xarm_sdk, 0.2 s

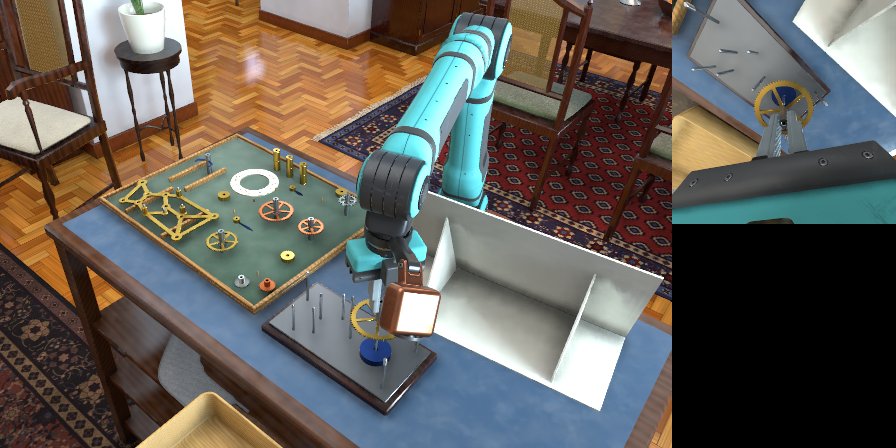R 808 153 147, 0 1 -100, -77 64 0, 11. Base. Camera 1415 454 820, -66 -43 -61, -56 83 3
arm.set_servo_cartesian([808.4, 152.9, 147.4, 179.8, 0.3, -129.9])
arm.set_gripper_position(82)
base.move(0.0, 0.0, 0.0)

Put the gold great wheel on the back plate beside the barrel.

arm.set_servo_cartesian([809.0, 152.7, 139.9, 179.8, 0.2, -129.9])
arm.set_gripper_position(0)
base.move(0.0, 0.2, 0.0)
